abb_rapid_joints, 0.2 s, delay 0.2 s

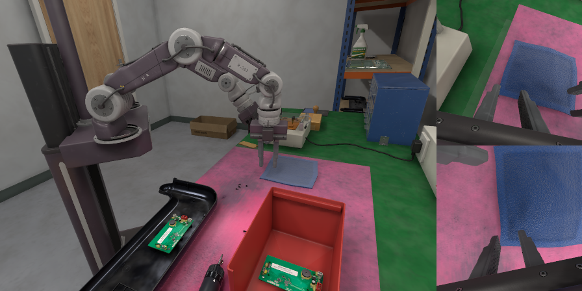R joints 19 54 70 2 55 -78, 520 -335 809, 2 3 -100, 85 -53 0, 32. L joints -36 63 57 3 24 -4, 587 -209 839, 46 -37 -81, -62 -78 0, 33. Torso joints 579. Camera 185 -958 1189, 24 88 -40, 96 -29 -6
T_ROB_R: MoveAbsJ [18.6,54.5,69.6,2.0,55.3,-77.7], vmax, fine, tool0;
T_ROB_R: g_MoveTo 32.5;
T_ROB_L: MoveAbsJ [-36.5,62.7,56.9,3.0,24.5,-4.4], vmax, fine, tool0;
T_ROB_L: g_MoveTo 33.1;
Set_torso [579.0];

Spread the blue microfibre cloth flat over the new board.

T_ROB_R: MoveAbsJ [18.7,54.0,70.3,0.0,55.6,-89.3], vmax, fine, tool0;
T_ROB_L: MoveAbsJ [-35.0,73.0,45.1,15.8,21.0,-21.3], vmax, fine, tool0;
T_ROB_L: g_MoveTo 30.1;
